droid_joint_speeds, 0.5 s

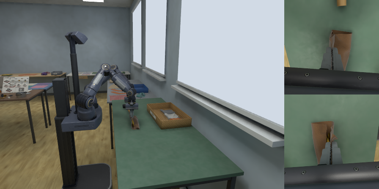R joints -55 64 -70 106 -130 -53 61, 448 -149 112, 0 0 -100, -100 6 0, 2. L joints 8 51 38 100 -57 62 -33, 459 74 111, 0 1 -100, 100 -5 -1, 2. Torso joints 595. Base. Camera 260 -1587 688, 19 95 -25, 98 -19 0

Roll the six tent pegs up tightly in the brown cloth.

[0.09, 0.06, 0.03, -0.14, -0.01, -0.06, 0.03, 1.00, 0.00, 0.07, -0.01, -0.13, 0.01, 0.02, -0.10, 1.00, 0.000, 0.000, 0.000, 0.000]
